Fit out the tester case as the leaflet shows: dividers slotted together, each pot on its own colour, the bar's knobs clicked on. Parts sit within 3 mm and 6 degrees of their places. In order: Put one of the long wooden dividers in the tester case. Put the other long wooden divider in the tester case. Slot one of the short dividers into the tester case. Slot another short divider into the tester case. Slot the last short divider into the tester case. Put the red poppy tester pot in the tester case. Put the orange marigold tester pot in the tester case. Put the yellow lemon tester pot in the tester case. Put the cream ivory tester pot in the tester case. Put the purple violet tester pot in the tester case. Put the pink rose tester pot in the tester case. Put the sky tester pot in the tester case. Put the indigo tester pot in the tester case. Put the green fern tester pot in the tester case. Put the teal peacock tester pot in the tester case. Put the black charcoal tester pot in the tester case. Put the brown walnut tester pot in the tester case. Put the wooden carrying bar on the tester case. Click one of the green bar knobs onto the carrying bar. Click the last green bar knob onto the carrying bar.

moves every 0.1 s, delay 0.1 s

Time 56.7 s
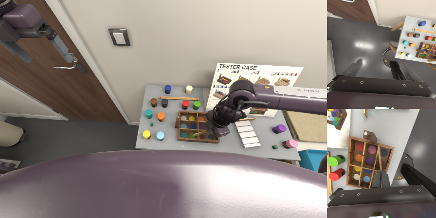C562 R557655301501600501530500405003e620556278 L417568324500600500600500501110e397493250 E500562

R489499506501481499500
R489499507501481499500
R489498507502482498500
R489498507502482498500e489497515
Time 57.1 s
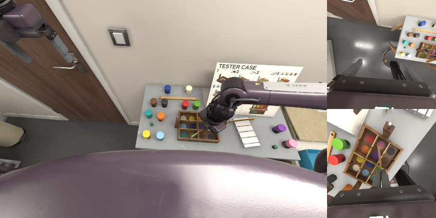C562 R552655304501600503556502417003e616556284 L417568324500600500600500501110e397493251 E500562

R490498508502481499500e489495513
R490498508501481499500
R490498508501482499500
R490498508502482499500
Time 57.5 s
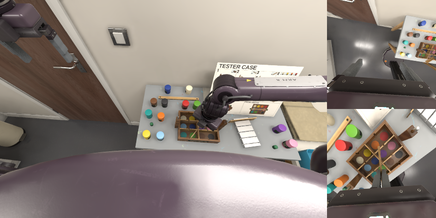C562 R547654308503600506578502437003e611555290 L417568324500600500600500501110e397493251 E500562

R489498508502481499500
R490499508501481499500
R491500507501482499500
R491501506501482499500
